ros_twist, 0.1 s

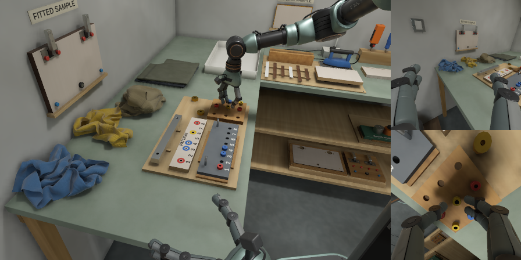R 364 -569 64, 0 0 -100, 49 -87 0, 31, tips 0 -25 145, 12 23 147, -12 24 146. L 593 102 229, 63 -77 -7, -77 -63 -5, 126, tips 0 75 145, 12 -74 147, -12 -74 147. Base. Camera 627 369 635, -10 -79 -60, -99 11 3

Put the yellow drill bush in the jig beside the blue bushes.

right_twist: {linear: {x: 0.001, y: 0.004, z: -0.018}, angular: {x: 0.00, y: 0.00, z: 0.00}}
right_gripper: {position: 0.029}
right_thumb: {thumb_x: 0.000, thumb_y: 0.020, thumb_z: 0.000}
right_index: {index_x: 0.000, index_y: -0.026, index_z: 0.000}
right_middle: {middle_x: 0.000, middle_y: -0.028, middle_z: -0.003}
left_twist: {linear: {x: 0.000, y: 0.000, z: 0.000}, angular: {x: 0.00, y: 0.00, z: 0.00}}
left_gripper: {position: 0.126}
left_thumb: {thumb_x: 0.000, thumb_y: 0.000, thumb_z: 0.000}
left_index: {index_x: 0.000, index_y: 0.000, index_z: 0.000}
left_middle: {middle_x: 0.000, middle_y: 0.000, middle_z: 0.000}
cmd_vel: {linear: {x: 0.000, y: 0.000}, angular: {z: 0.00}}
